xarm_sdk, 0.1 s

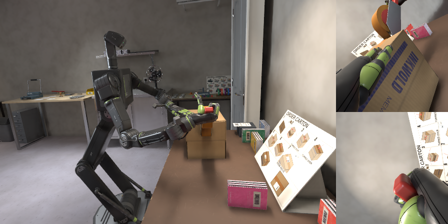R 580 -438 375, 47 42 78, 87 -36 -33, 61, tips 15 -36 106, 20 41 65, 6 39 65, -10 34 61, -21 42 66. L 434 -89 160, 30 -33 -90, -59 68 -44, 31, tips 55 -104 75, 27 -145 95, 4 -155 101, -18 -146 97, -40 -123 86. Base. Camera 426 -1283 528, -6 97 -23, 100 4 -7
right.set_servo_cartesian([580.1, -437.9, 375.4, -22.8, -32.5, -99.9])
right.set_gripper_position(542)
right.move_thumb(14.7, -36.2, 106.2)
right.move_index(20.5, 40.6, 65.0)
right.move_middle(5.7, 39.4, 64.6)
right.move_ring(-10.1, 34.3, 61.5)
right.move_little(-20.9, 41.8, 65.6)
left.set_servo_cartesian([433.7, -88.9, 160.1, -153.9, 0.6, -139.0])
left.set_gripper_position(273)
left.move_thumb(55.4, -103.7, 74.9)
left.move_index(26.9, -144.6, 95.4)
left.move_middle(4.3, -154.5, 101.1)
left.move_ring(-17.8, -145.7, 96.9)
left.move_little(-39.6, -122.6, 85.8)
base.move(0.0, 0.0, 0.0)

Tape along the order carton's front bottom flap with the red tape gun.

right.set_servo_cartesian([581.8, -426.6, 376.8, -23.2, -31.1, -99.4])
right.set_gripper_position(561)
right.move_thumb(14.7, -36.1, 106.3)
right.move_index(20.5, 42.6, 63.0)
right.move_middle(5.7, 41.4, 63.6)
right.move_ring(-10.1, 38.3, 58.5)
right.move_little(-18.8, 42.3, 64.3)
left.set_servo_cartesian([432.5, -87.9, 147.7, -157.0, 0.1, -138.8])
left.set_gripper_position(143)
left.move_thumb(55.5, -104.1, 75.2)
left.move_index(25.8, -140.7, 100.2)
left.move_middle(5.4, -145.8, 110.8)
left.move_ring(-17.5, -141.4, 101.8)
left.move_little(-40.5, -124.0, 82.5)
